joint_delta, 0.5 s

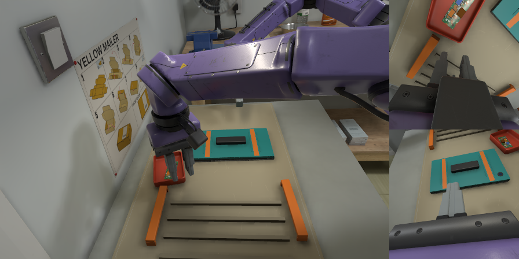R joints 123 54 40 104 15 -55 95, 494 -116 90, -2 89 -45, 100 2 0, 0. L joints 117 16 48 61 -23 -91 -5, 630 163 76, 0 -1 -100, -88 -47 1, 26. Torso joints 661. Base. Camera 522 568 449, 14 -82 -55, -99 -10 -10

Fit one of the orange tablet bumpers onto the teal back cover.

R500501500500500499500500 L390502550307469442123500 B500500500
